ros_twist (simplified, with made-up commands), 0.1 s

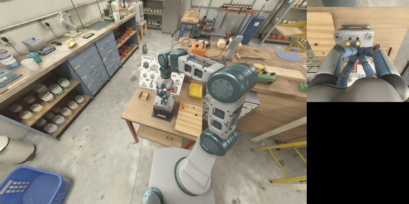R 479 183 221, 0 0 -100, 81 59 0, 9, tips 0 -15 157, 15 0 157, 0 13 158, -14 0 157. Base. Camera 13 175 747, 60 10 -80, 16 -99 0

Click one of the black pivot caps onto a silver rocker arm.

twist: {linear: {x: 0.000, y: 0.000, z: 0.000}, angular: {x: 0.00, y: 0.00, z: 0.00}}
gripper: {position: 0.007}
thumb: {thumb_x: 0.000, thumb_y: -0.049, thumb_z: 0.016}
index: {index_x: 0.068, index_y: 0.000, index_z: 0.032}
middle: {middle_x: 0.000, middle_y: 0.075, middle_z: 0.035}
ring: {ring_x: -0.077, ring_y: 0.000, ring_z: 0.034}
cmd_vel: {linear: {x: 0.000, y: 0.000}, angular: {z: 0.00}}
